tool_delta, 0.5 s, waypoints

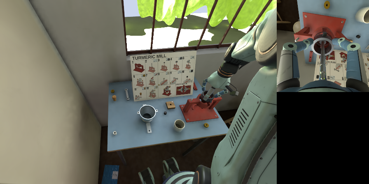R 384 510 407, 0 100 1, -97 0 25, 60, tips 0 -37 146, 31 18 146, -35 20 147. Base. Camera 676, 0 77 64, 100 0 0

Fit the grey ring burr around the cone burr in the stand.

R500501504500500500485t500518494i479487492m524484491 B500500500
